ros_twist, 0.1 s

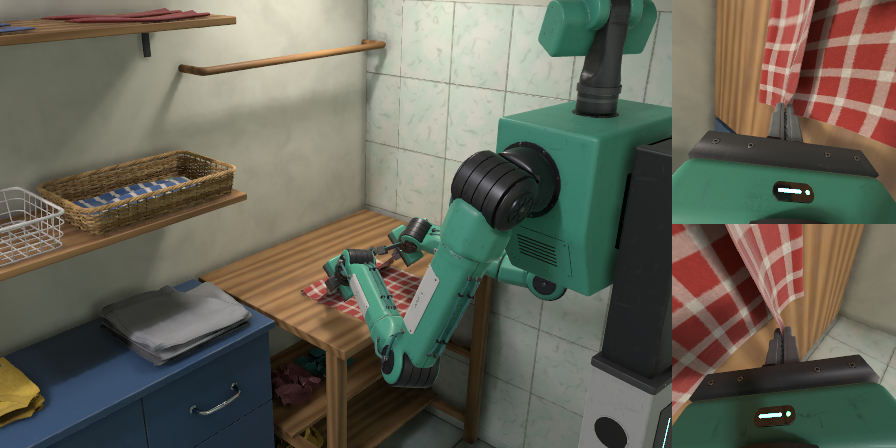R 724 -159 53, 70 -31 -65, 70 10 71, 2. L 678 130 51, 71 -16 -69, -71 -11 -70, 2. Base. Camera -572 1099 894, 73 -57 -38, -62 -78 0

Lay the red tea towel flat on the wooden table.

right_twist: {linear: {x: -0.063, y: -0.009, z: -0.060}, angular: {x: 0.00, y: 0.00, z: 0.00}}
right_gripper: {position: 0.000}
left_twist: {linear: {x: -0.058, y: -0.008, z: -0.056}, angular: {x: 0.00, y: 0.00, z: 0.00}}
left_gripper: {position: 0.000}
cmd_vel: {linear: {x: 0.000, y: 0.000}, angular: {z: 0.00}}
